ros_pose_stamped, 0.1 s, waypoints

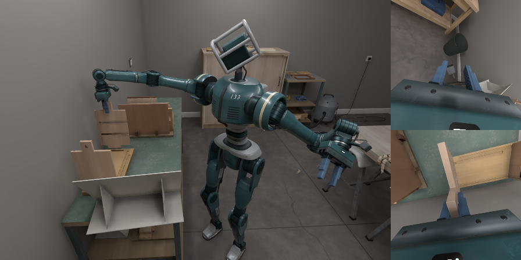R 500 -569 326, -2 4 -100, 63 78 2, 12. L 211 532 341, 79 13 -60, 50 -70 51, 40. Base. Camera 914 626 840, -60 -64 -49, -73 68 0
right_pose: {position: {x: 0.5005, y: -0.5694, z: 0.3255}, orientation: {x: -0.333, y: -0.943, z: -0.018, w: 0.015}}
right_gripper: {position: 0.0120}
left_pose: {position: {x: 0.2114, y: 0.5316, z: 0.3411}, orientation: {x: 0.813, y: 0.372, z: 0.432, w: 0.117}}
left_gripper: {position: 0.0399}
base: {forward: 0.0000, left: 0.0000, turn_left: 0.000}

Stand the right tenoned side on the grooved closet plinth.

right_pose: {position: {x: 0.4994, y: -0.5779, z: 0.3175}, orientation: {x: -0.342, y: -0.939, z: -0.016, w: 0.017}}
right_gripper: {position: 0.0000}
left_pose: {position: {x: 0.2112, y: 0.5327, z: 0.3411}, orientation: {x: 0.813, y: 0.372, z: 0.431, w: 0.121}}
base: {forward: 0.0005, left: 0.0004, turn_left: 0.001}
